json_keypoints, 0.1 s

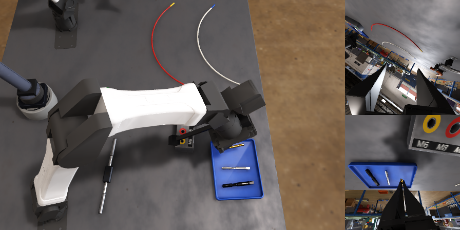R 498 -195 48, 43 0 -91, -16 98 -8, 4. L 303 351 124, 70 -45 -55, 29 89 -36, 75. Camera 341 -490 828, 4 45 -89, 100 -9 0
{"right": {"points": [447.1, -195.0, 156.5, 500.0, -207.3, 48.9, 496.2, -183.6, 47.0]}, "left": {"points": [219.2, 405.3, 190.2, 317.1, 393.3, 107.1, 289.8, 309.0, 141.3]}}

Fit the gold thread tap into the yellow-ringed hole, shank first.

{"right": {"points": [444.4, -189.6, 168.6, 496.9, -203.2, 61.1, 491.7, -184.1, 58.0]}}
